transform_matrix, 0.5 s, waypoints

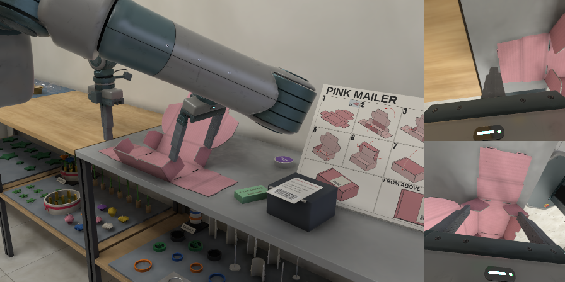R 543 -109 81, 0 35 -94, -100 -1 0, 128. L 526 262 36, 0 0 -100, 1 -100 0, 0. Base. Camera -244 -877 492, 71 62 -33, 66 -75 1
right matrix: 0.008 -1.000 -0.001 0.543 -0.937 -0.008 0.349 -0.109 -0.349 -0.002 -0.937 0.081; gripper: 0.128
left matrix: 1.000 0.006 -0.005 0.526 0.006 -1.000 0.003 0.262 -0.005 -0.003 -1.000 0.036; gripper: 0.000
base: 0.000 0.000 0.000

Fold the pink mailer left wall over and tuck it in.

right matrix: 0.009 -1.000 -0.001 0.541 -0.941 -0.009 0.339 -0.110 -0.339 -0.003 -0.941 0.072
left matrix: 1.000 0.005 -0.005 0.526 0.005 -1.000 0.003 0.260 -0.005 -0.003 -1.000 0.030
